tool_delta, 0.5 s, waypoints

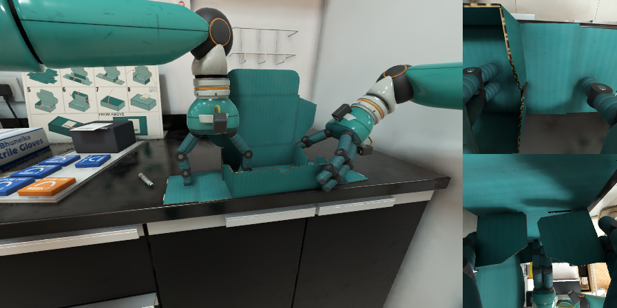R 155 153 357, -73 67 -13, 17 0 -98, 125, tips 0 -71 145, 12 70 147, -12 72 146. L -30 164 326, 1 100 0, -99 1 -17, 88, tips 0 53 145, 12 -52 147, -12 -52 147. Base. Head -3 20. Camera 182, 0 34 94, 100 0 0

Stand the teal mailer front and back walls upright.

R502500502500502499469t500527505i500477505m500482505 L500501509499501501485t500496500i500502500m500500501 B500500500
